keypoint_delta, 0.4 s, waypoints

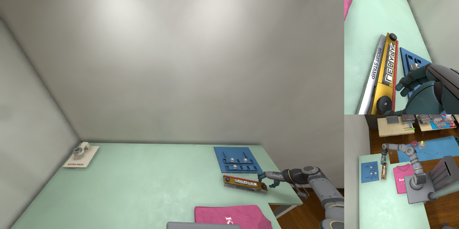R 523 713 333, 0 100 0, -78 0 63, 35, tips 13 16 104, 19 63 105, 5 63 105. Base. Camera 1576, 0 58 81, 100 0 0

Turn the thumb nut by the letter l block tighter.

R499512495496500502504500496t500500500i500500500m500500500 B500500500
